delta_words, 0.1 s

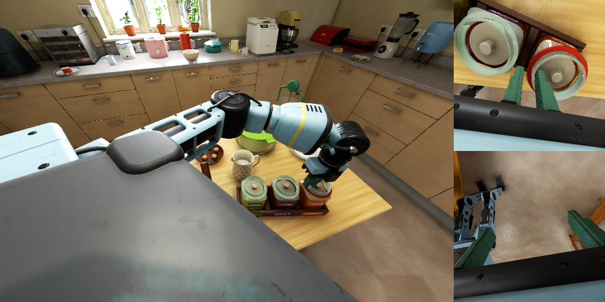R 503 269 -209, -15 97 -17, 74 0 -67, 110. L 292 462 286, -7 100 -1, 98 7 17, 19. Base. Head 42 46. Camera 620, 0 72 69, 100 0 0

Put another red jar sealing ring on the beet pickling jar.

L left 1 up 9 tipright 1 B500500500 E500500
